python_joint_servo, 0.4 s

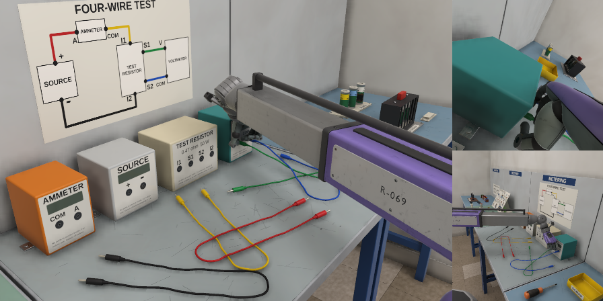R joints 46 90 292 -33 -70 80, 584 -681 57, 18 -9 -98, -45 -89 0, 15, tips 17 24 104, 17 72 106, 6 36 87, -9 31 79, -18 33 70. Torso joints 628. Base. Camera 304 426 532, 26 -88 -40, -96 -28 0
arm.servo_j([0.806, 1.576, 0.292, -0.578, -1.218, 1.403])
arm.gripper.move(0.015)
arm.move_thumb(0.017, 0.024, 0.104)
arm.move_index(0.017, 0.072, 0.106)
arm.move_middle(0.006, 0.036, 0.087)
arm.move_ring(-0.009, 0.031, 0.079)
arm.move_little(-0.018, 0.033, 0.070)
torso.move(0.628)
base.move(0.000, 0.000, 0.000)

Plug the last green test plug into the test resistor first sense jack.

arm.servo_j([0.831, 1.616, 0.225, -0.425, -1.101, 1.057])
arm.gripper.move(0.018)
arm.move_thumb(0.016, 0.022, 0.105)
arm.move_index(0.017, 0.074, 0.105)
arm.move_middle(0.006, 0.036, 0.086)
arm.move_ring(-0.009, 0.031, 0.078)
arm.move_little(-0.018, 0.033, 0.071)
